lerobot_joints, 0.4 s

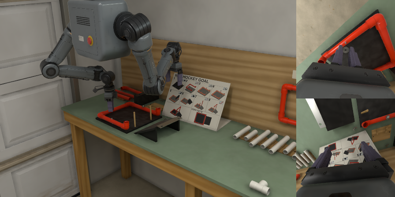R joints 18 -7 -30 96 8 -115 24, 463 -18 280, 0 0 -100, 0 100 0, 94. L joints -44 16 -3 126 -46 -76 16, 147 226 115, 0 0 -100, 68 73 0, 21. Torso joints 714. Base. Camera -768 -1378 873, 56 75 -36, 79 -61 -4
{"right_j1.pos": 17.9, "right_j2.pos": -7.0, "right_j3.pos": -30.2, "right_j4.pos": 95.7, "right_j5.pos": 7.5, "right_j6.pos": -114.8, "right_j7.pos": 24.0, "right_grip.pos": 100, "left_j1.pos": -43.7, "left_j2.pos": 16.4, "left_j3.pos": -2.5, "left_j4.pos": 125.5, "left_j5.pos": -46.1, "left_j6.pos": -75.9, "left_j7.pos": 15.8, "left_grip.pos": 23, "t1.pos": 713.8, "forward.pos": 0.0, "left.pos": 0.0, "turn_left.pos": 0.0}

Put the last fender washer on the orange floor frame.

{"right_j1.pos": 17.9, "right_j2.pos": -7.0, "right_j3.pos": -30.2, "right_j4.pos": 95.7, "right_j5.pos": 7.5, "right_j6.pos": -114.8, "right_j7.pos": 24.0, "right_grip.pos": 100, "left_j1.pos": -42.6, "left_j2.pos": 20.9, "left_j3.pos": -6.4, "left_j4.pos": 123.3, "left_j5.pos": -41.6, "left_j6.pos": -73.5, "left_j7.pos": 16.8, "left_grip.pos": 20, "t1.pos": 713.8, "forward.pos": 0.0, "left.pos": 0.0, "turn_left.pos": 0.0}
